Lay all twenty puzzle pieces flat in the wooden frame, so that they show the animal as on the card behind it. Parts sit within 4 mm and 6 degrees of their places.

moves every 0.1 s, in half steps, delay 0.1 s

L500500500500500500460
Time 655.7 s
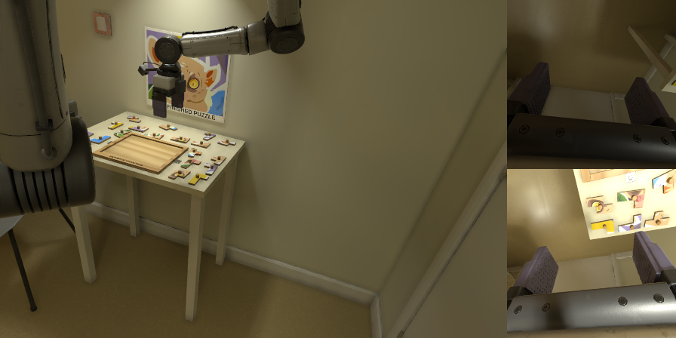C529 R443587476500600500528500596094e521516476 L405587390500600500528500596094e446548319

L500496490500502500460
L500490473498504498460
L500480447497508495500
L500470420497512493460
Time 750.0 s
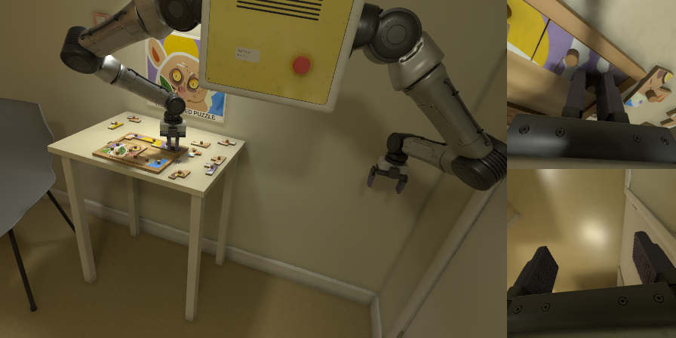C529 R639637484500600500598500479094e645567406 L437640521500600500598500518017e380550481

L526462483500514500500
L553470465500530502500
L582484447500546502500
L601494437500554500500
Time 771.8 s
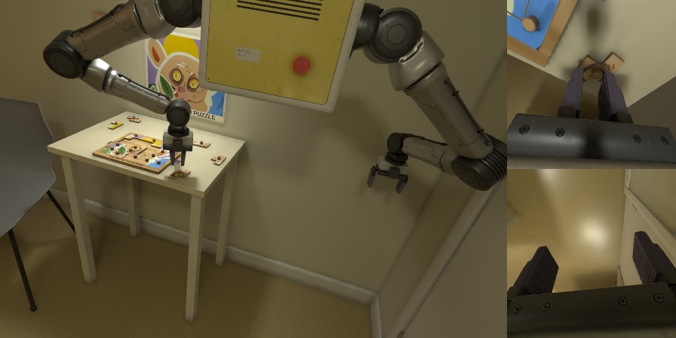C529 R639636484500600500598500479094e645567406 L452635479500600500600500509022e379554468

L503510495
L500502498
hold
hold
L500510500
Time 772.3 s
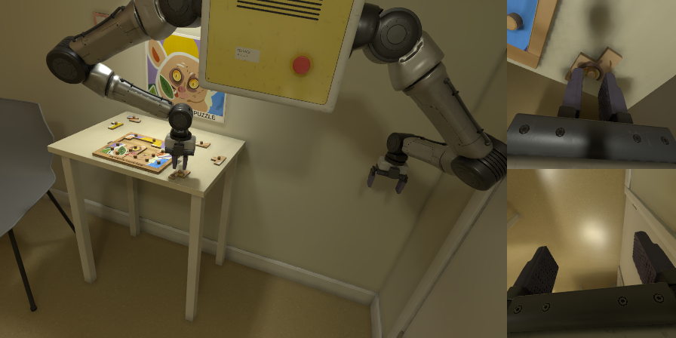C529 R639637484500600500598500479094e645567406 L452637478500600500600500507022e379556468

L500524500
L500530500
L500526500
L500516500
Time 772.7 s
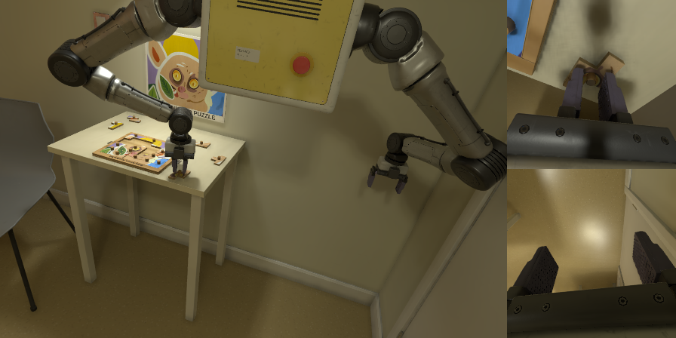C529 R639637484500600500598500479094e645567406 L452642478500600500600500507022e381558467

L500506500
hold
L498500500500500500478
hold
L500500500
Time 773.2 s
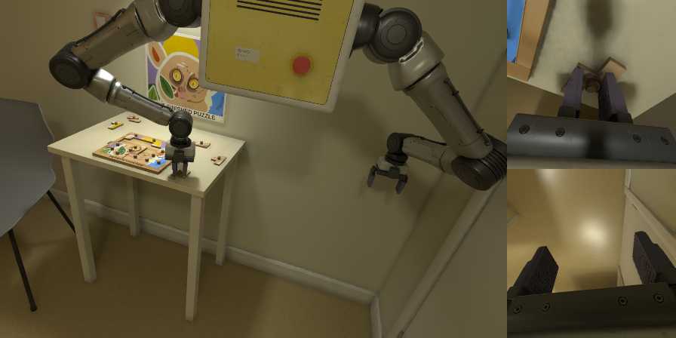C529 R639637484500600500598500479094e645567406 L452643478500600500600500507022e381559467

hold
hold
hold
L500496500
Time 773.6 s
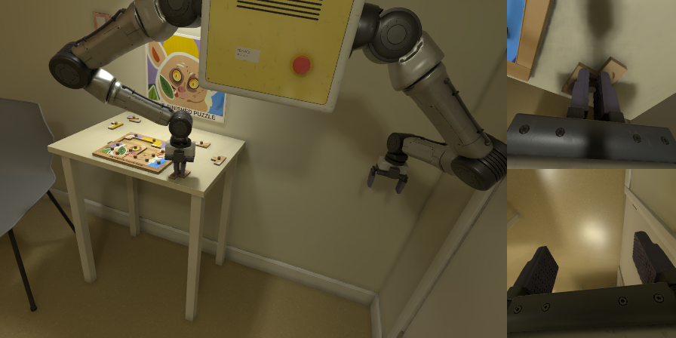C529 R639637484500600500598500479094e645567406 L452643478500600500600500507010e381559467

L500482500
L497468503
L487456511
L472454522
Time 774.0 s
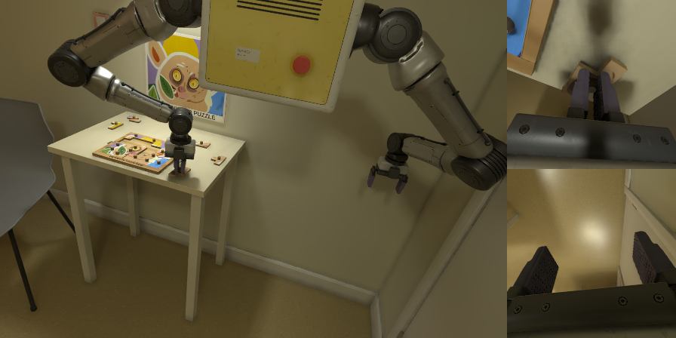C529 R639637484500600500598500479094e645567406 L452638478500600500600500507010e379555468

L450468540
L435484553500498500500
L429494558500496500500
L429498558
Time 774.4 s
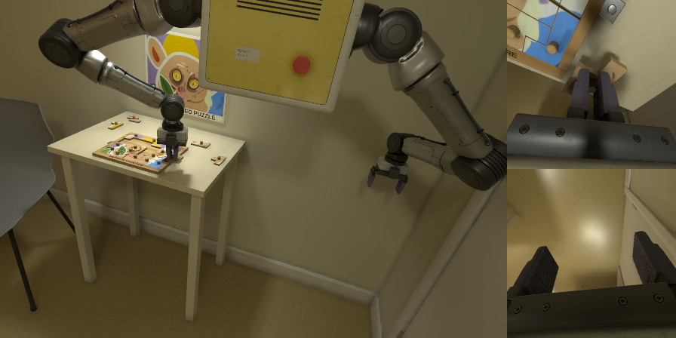C529 R639637484500600500598500479094e645567406 L440632487500600500600500508010e373541471

L429500558500498500500
L429500558500498500500
L429502558500496500500
L434506555
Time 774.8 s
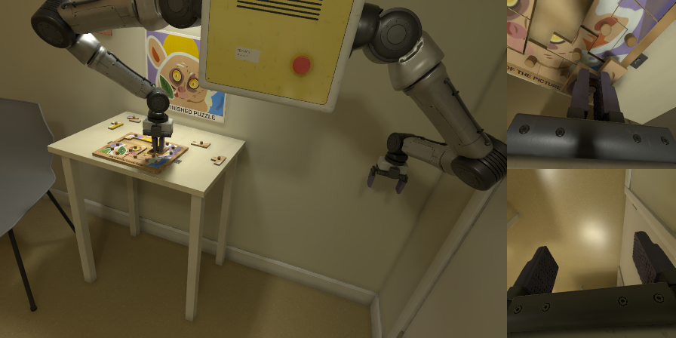C529 R639637484500600500598500479094e645567406 L425632500500600500600500510010e370530473

L452510538
L473514520
L490522508
L498526502
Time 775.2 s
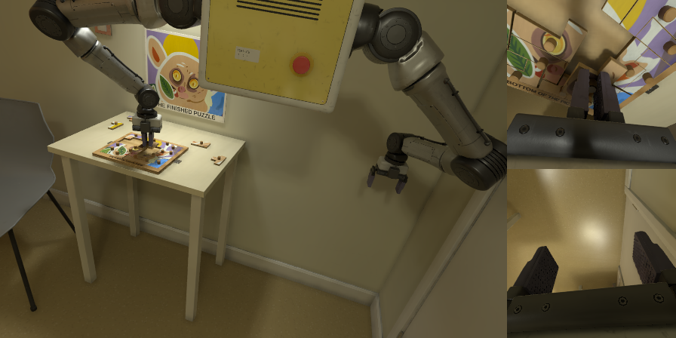C529 R639637484500600500598500479094e645567406 L416635507500600500599500511010e370530474

L500518500
L500508500
L500504500
hold
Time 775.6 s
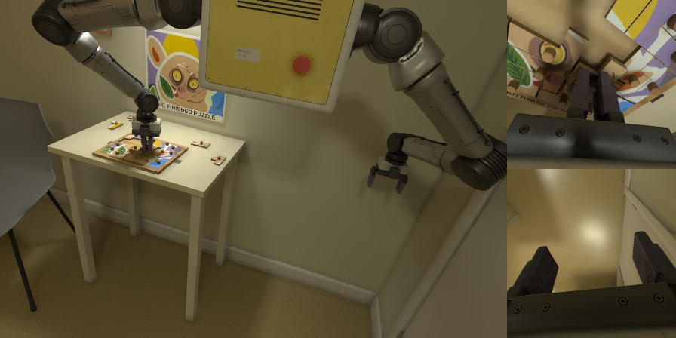C529 R639637484500600500598500479094e645567406 L416638507500600500599500511010e371532474

hold
hold
L500500500500498500500
L500502498
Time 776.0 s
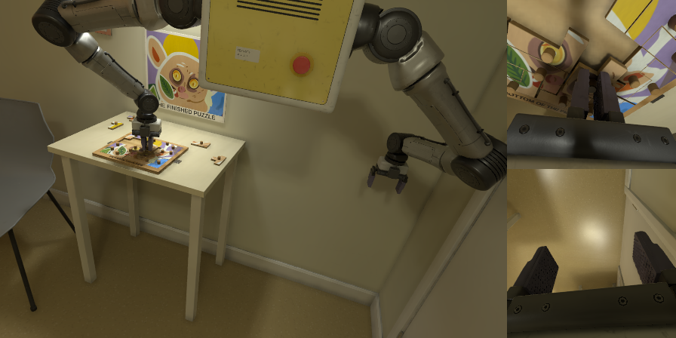C529 R639637484500600500598500479094e645567406 L416638507500600500599500511010e371533474

L500506498
L500510500
L500512500
L500514500
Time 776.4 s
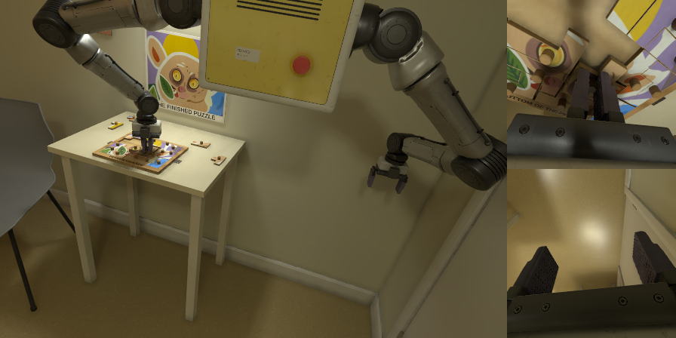C529 R639637484500600500598500479094e645567406 L416640507500600500599500512010e371534474

L500510498
L500506498
hold
hold
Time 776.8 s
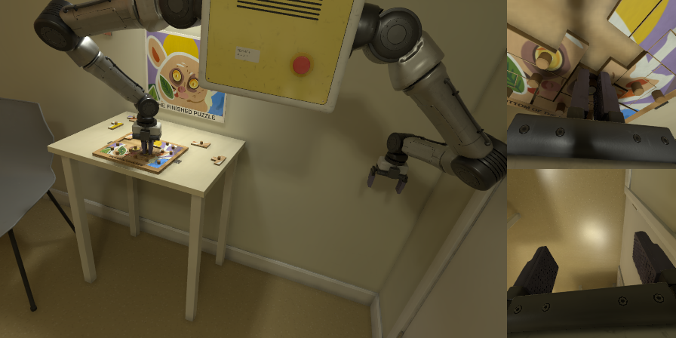C529 R639637484500600500598500479094e645567406 L416642507500600500599500511010e372535473

L500500500500500500510
L500500500500500500507
hold
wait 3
L500498500
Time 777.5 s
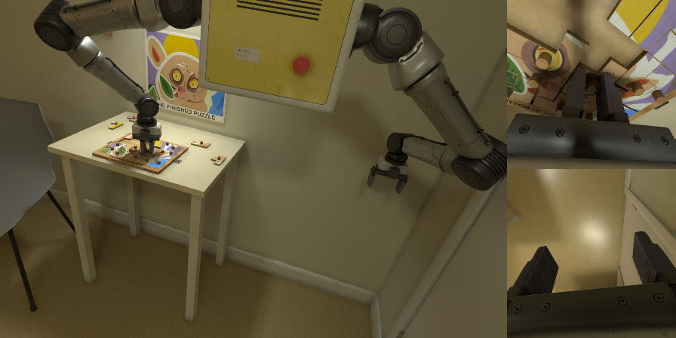C529 R639637484500600500598500479094e645567406 L416642507500600500599500511017e372535473

L500484500
L502468500500502500505
L514460501500512500500
L534464504500526500500
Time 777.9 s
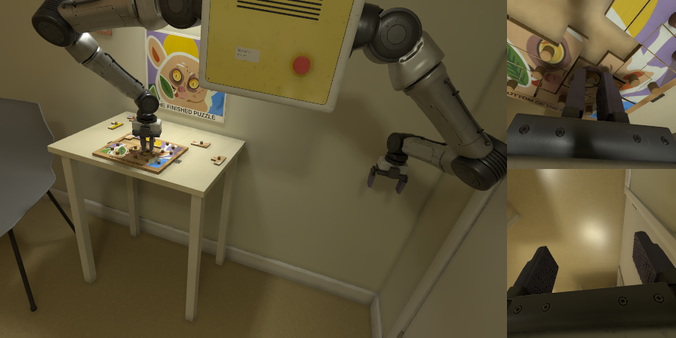C529 R639637484500600500598500479094e645567406 L417636507500600500600500508022e371531474

L560476506500546500500
L583488507500562500500
L593498507500568500500
L595500507500570500500
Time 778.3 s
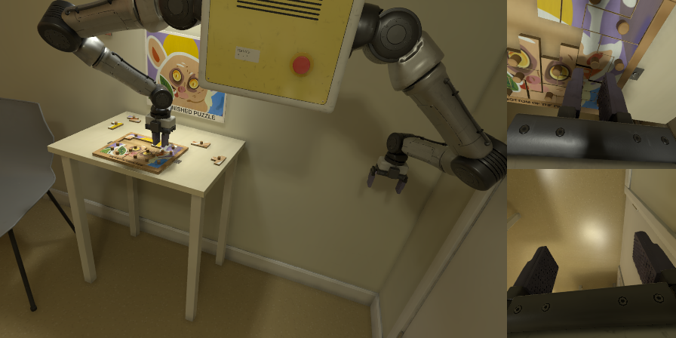C529 R639637484500600500598500479094e645567406 L433633508500600500594500466022e374540476

L592500509500570500500e538564531
L592500509500570500500e543560537
L592500509500570500500
L593500507500570500500
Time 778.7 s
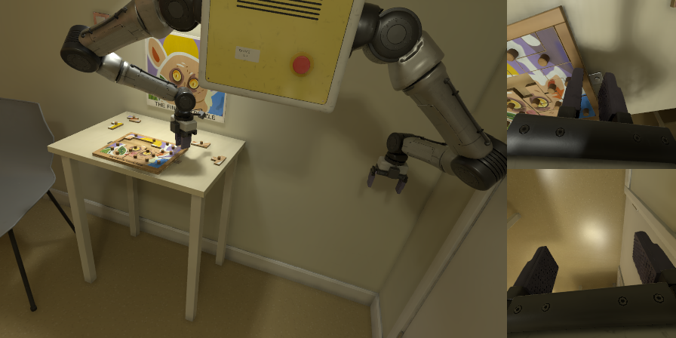C529 R639637484500600500598500479094e645566406 L453633510500600500564500423022e383554484

L592500509500570500500
L592500509500570500500
L592504509500570500500
L588510508500568500500
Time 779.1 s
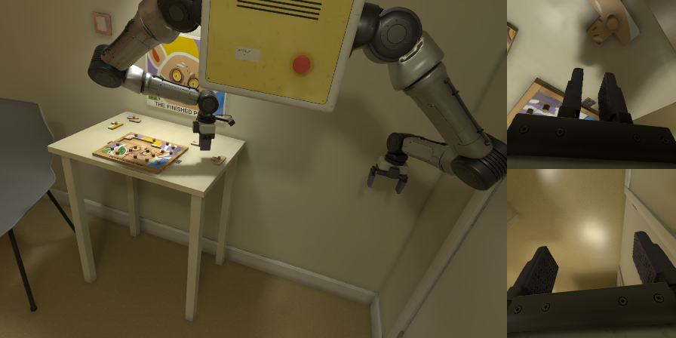C529 R639637484500600500598500479094e645566406 L474633512500600500515500401022e397565493

L565518505500550500500
L536522502500528500500
L514514501500512500500
L504504501500504498500
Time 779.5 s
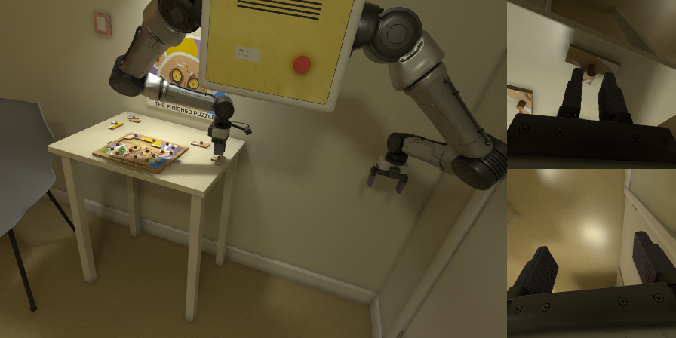C529 R639637484500600500598500479094e645566406 L484637513499600500489500401022e406570498

hold
hold
L498516498
L498530500
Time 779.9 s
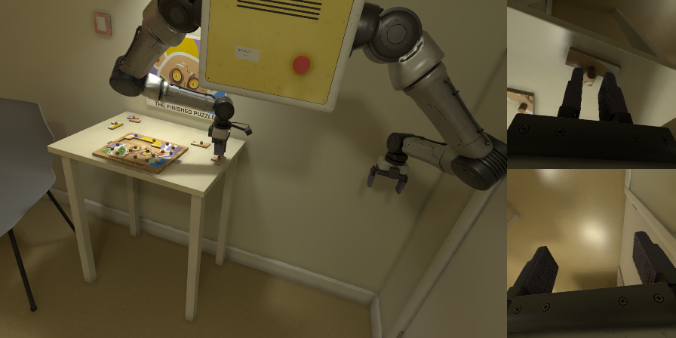C529 R639637484500600500598500479094e645566406 L483638513500600500489500401022e406570497

L500530498
L500522500500500500478
L500512500
hold
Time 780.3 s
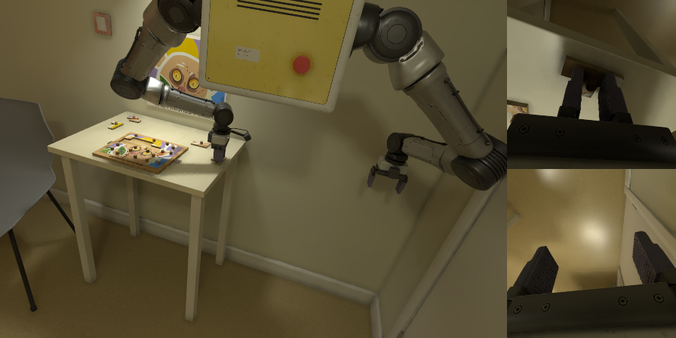C529 R639637484500600500598500479094e645566406 L483643513500600500489500401020e407572497

hold
L500500500
hold
L500498500
L500484500
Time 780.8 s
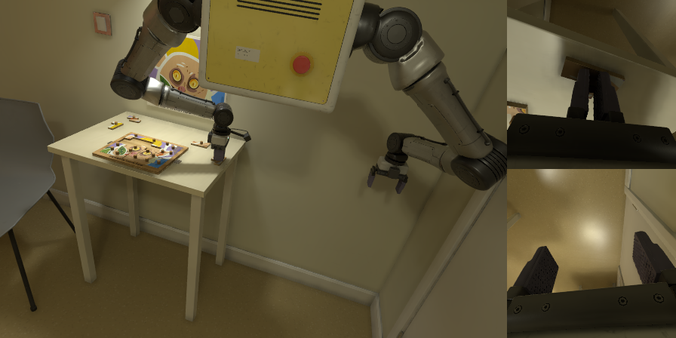C529 R639637484500600500598500479094e645566406 L483643513500600500489500401010e407572497

L496468501500498500500
L481456502500486500500
L460452503500472500500
L429466506498452500500
